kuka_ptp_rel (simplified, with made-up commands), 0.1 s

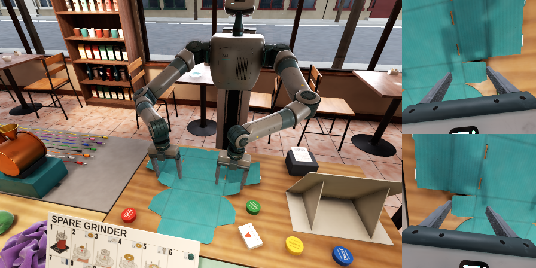R joints 62 33 -63 78 -112 92 -141, 693 -239 38, 0 7 -100, 0 100 7, 100. L joints 77 16 -91 72 82 -78 56, 693 45 39, 0 -7 -100, 0 100 -7, 101. Torso joints 676. Base. Camera 1375 62 756, -81 -17 -56, -20 98 -1

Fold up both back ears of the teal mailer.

R: PTP_REL {A1 -0.46, A2 0.11, A3 0.37, A4 -0.35, A5 0.61, A6 -0.67, A7 -0.65}
R: GRIP(99.5)
L: PTP_REL {A1 -0.51, A2 0.35, A3 0.39, A4 0.05, A5 0.16, A6 0.70, A7 -0.59}
L: GRIP(99.9)
